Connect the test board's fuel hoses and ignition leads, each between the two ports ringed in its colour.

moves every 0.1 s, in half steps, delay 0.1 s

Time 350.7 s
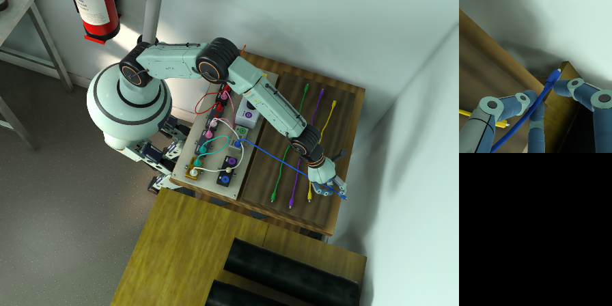C565 R609825372551579466486469406015t500493646i529517647m496504644e510743438

hold
hold
Rt500499500i499500500m497500502
R497500502t500497501i496498500m496501503
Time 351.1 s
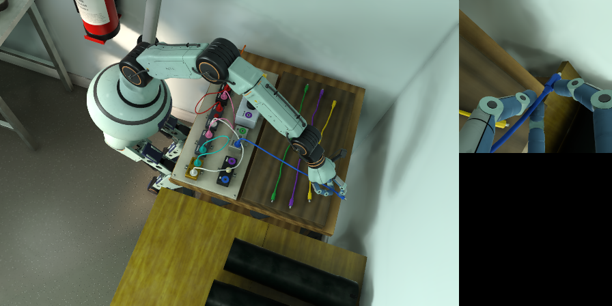C565 R609825372551579466486469406015t500493646i529517647m496504644e510743438

R495500504
R495500504i496497500m498500501
R495500504i496497500
R494500505i496498500
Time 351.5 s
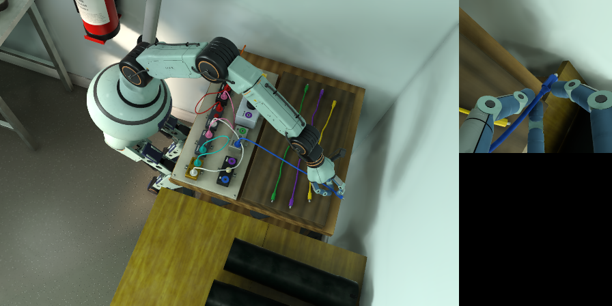C565 R609825372551579466486469406016t500490647i525515647m492505647e510742438

R494498505i496498500
R495498504i496498500
R495500504i496498500
R494502505i496498500
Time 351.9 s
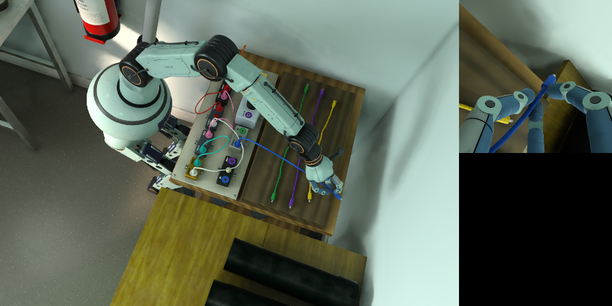C565 R607824373551579466486469406013t500490647i521512647m492505647e509741439

R494500505i496497500
R495500504i496497500
R495500504i495497500
R495500504i495498500
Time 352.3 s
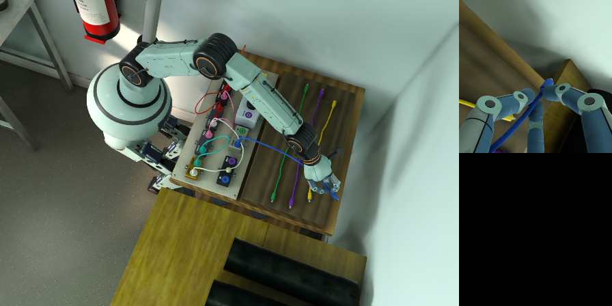C565 R606825374551579466486469406009t500490647i516509647m492505647e508740440

R495498504i495498500
Ri495497500
R497500500t500506497i494496496m507496496
Rt500511495i489494493m513493493
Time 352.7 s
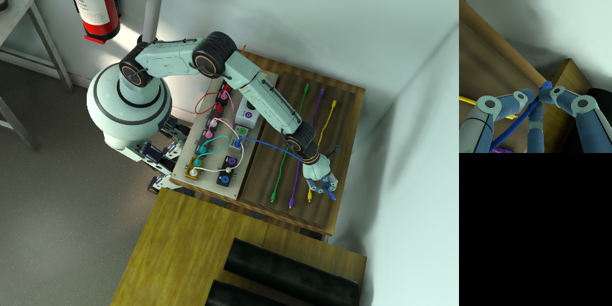C565 R605824375551579466486469406006t500490647i511506647m492505647e507739440

Rt500509496i492495494m511494494
Rt500506497i494497496m509495495
Rt500505498i496497498m507496497
Rt500503498i497498498m506497497
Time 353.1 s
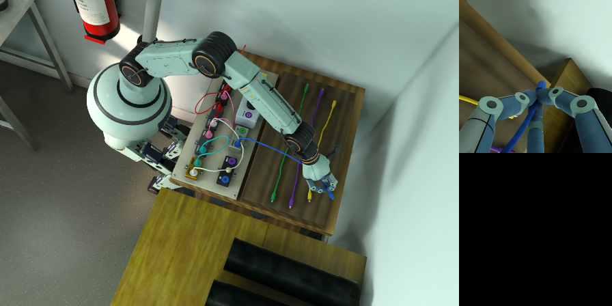C565 R605824374551579466486469406002t500492646i510505646m493504646e507739440

Rt500498500i497498500m501500500
hold
Ri497499500
Rm501500500
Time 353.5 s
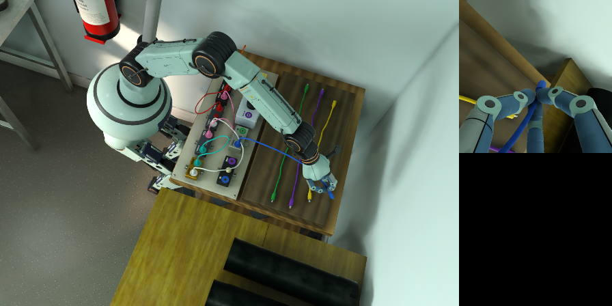C565 R605825374551579466486469406004t500490647i509505647m492504647e507739440

Ri498499500
hold
hold
hold
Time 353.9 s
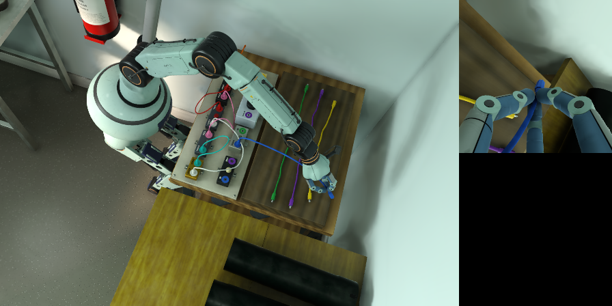C565 R605825374551579466486469406004t500490647i509505647m491504648e507739440

hold
hold
R472492506511508505500
R441482514520518507500
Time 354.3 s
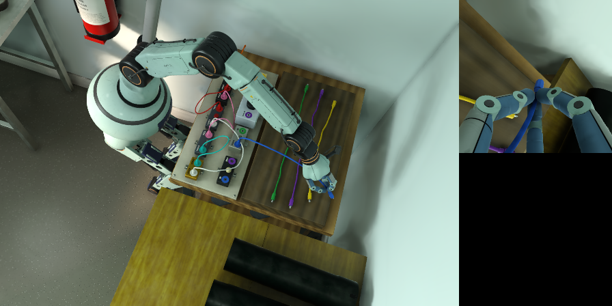C565 R604825375551580467485470406004t500490647i509505647m491504648e507739440

R411472518528526512500
R394470521535532517500
R388474523534536520500
R385482522533536521500
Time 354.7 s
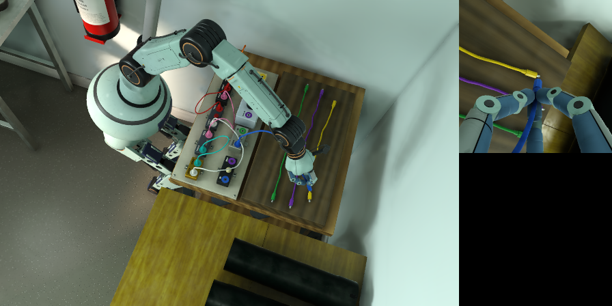C565 R584819379537590476467489406004t500490646i509505647m491504648e499730443

R384488521531538522500
R384494521531538525500
R382498522527538527500
R381502523523538525500
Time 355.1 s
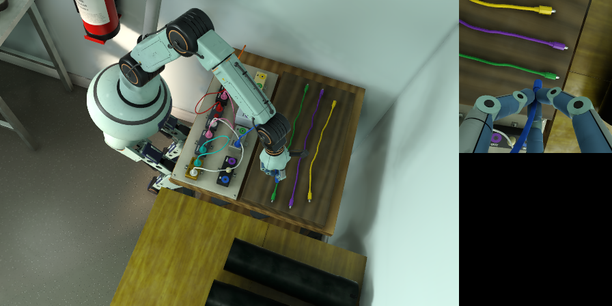C565 R558817384516598490443501418004t500490646i509505647m491504648e490723446

R382506522518532521500
R385510522514526519500
R398516520509514513500
R414524518
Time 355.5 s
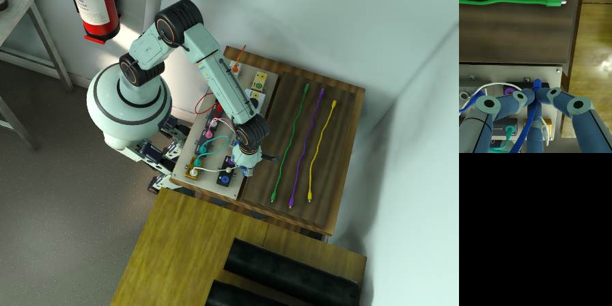C565 R533819389501600499426501433004t500490646i509505647m491504648e482718449

R444534511500502503500
R471538504
R490534500
R498528501
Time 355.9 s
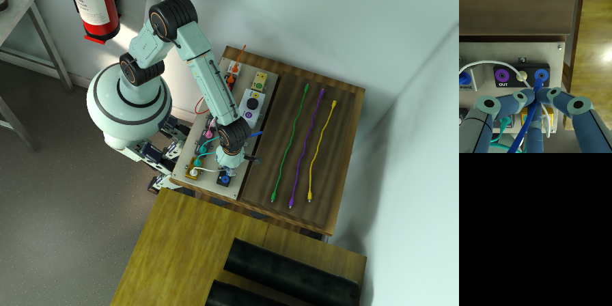C565 R522826391500600500425500434004t500490646i509505647m491504648e479716451

R500516500
R500508500
hold
hold
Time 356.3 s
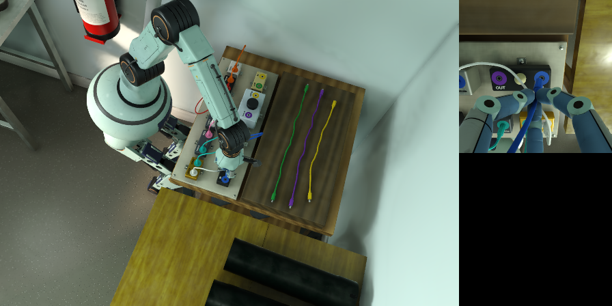C565 R522829391500600500425500434004t500490647i509505647m491504648e480717449

hold
R496506498
R495510496
R496508498
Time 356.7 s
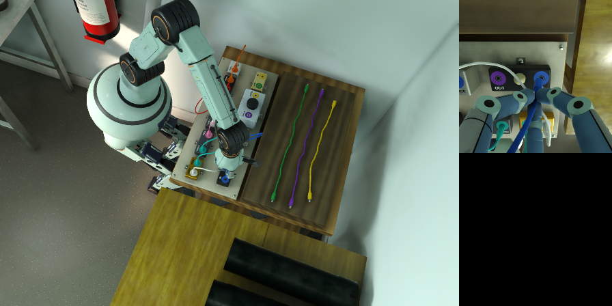C565 R522830391500600500425500434004t500490646i509505647m491504648e480717449

R497504500
R497504500
R496508501
R496510501
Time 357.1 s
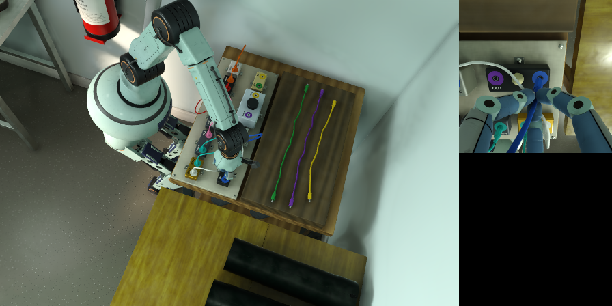C565 R521831390500600500425500434004t500490647i509505647m491504648e480718448

R496512501
R502514499
R505516496
R505518496
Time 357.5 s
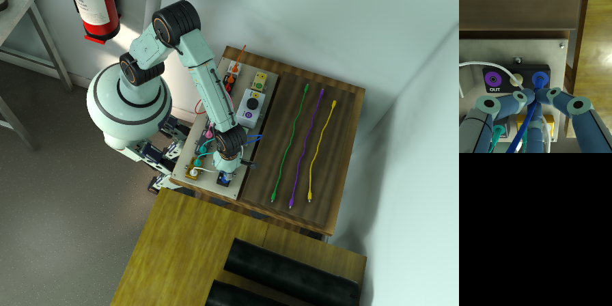C565 R521833391500600500425500434003t500490647i508504647m491503647e481718448

R502518496
R501514494
R501510492m503500499
R500510490m505500498
